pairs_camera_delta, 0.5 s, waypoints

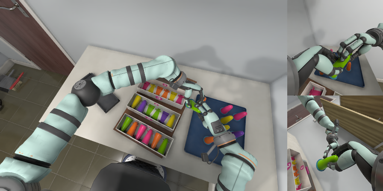R 212 55 511, -17 -37 91, -30 -86 -41, 22, tips 13 22 104, 18 56 105, 3 56 105. L 207 37 534, 20 91 37, -97 23 -5, 23, tips 13 -21 104, 18 -55 105, 4 -57 105. Base. Camera 760, -5 -42 -91

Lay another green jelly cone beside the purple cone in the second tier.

R: position x=+6 y=+10 z=-16 rotation rx=-0.4 ry=+0.3 rz=-0.1 grip=+16 thumb thumb_x=+0 thumb_y=-8 thumb_z=+0 index index_x=+0 index_y=+8 index_z=+0 middle middle_x=+0 middle_y=+8 middle_z=+0 | L: position x=-2 y=+0 z=+1 rotation rx=+0.4 ry=+0.4 rz=+0.4 grip=-15 thumb thumb_x=+1 thumb_y=-12 thumb_z=-3 index index_x=-1 index_y=+9 index_z=-2 middle middle_x=+0 middle_y=+4 middle_z=-1 | base forward=+0 left=+0 turn_left=+0.0
